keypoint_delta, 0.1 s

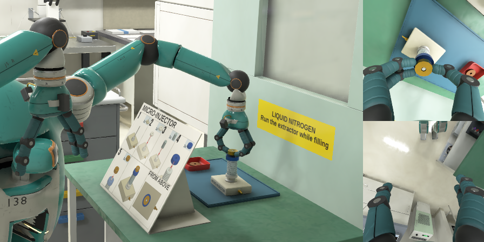R -238 371 1074, 0 100 0, 60 0 80, 126, tips 0 -75 146, 12 74 147, -12 74 147. L 182 574 1753, -1 100 0, -80 -1 60, 27, tips 0 23 130, 12 -21 130, -12 -22 131. Base. Camera 696, 1 26 97, 100 -3 0

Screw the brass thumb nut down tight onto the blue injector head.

R500500500 L500500500502501494498500503t500503500i500505500m500505500 B500500500
